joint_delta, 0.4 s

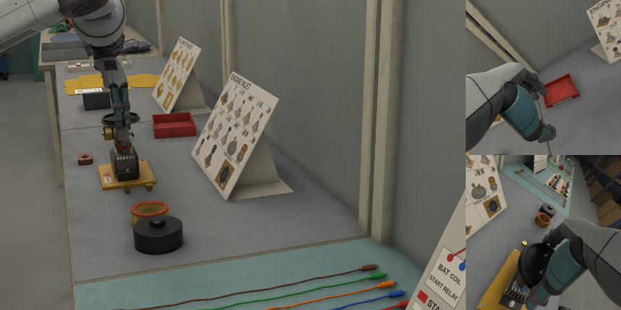R joints 149 23 -116 116 -75 105 -5, 592 -83 185, 1 -1 -100, -3 -100 1, 118, tips 22 -12 152, 33 126 155, 9 128 154. L joints 93 74 -33 127 74 -94 44, 607 360 314, 0 0 -100, -100 0 0, 70, tips 21 -13 153, 34 -103 155, 9 -103 154. Torso joints 384. Base. Camera 382 -1827 628, 28 91 -31, 95 -31 -3

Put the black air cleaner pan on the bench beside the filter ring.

R500500500500500500500474t500506501i500501499m500485500 L500501500500500500500501t500500500i500500500m500500500 B500500500
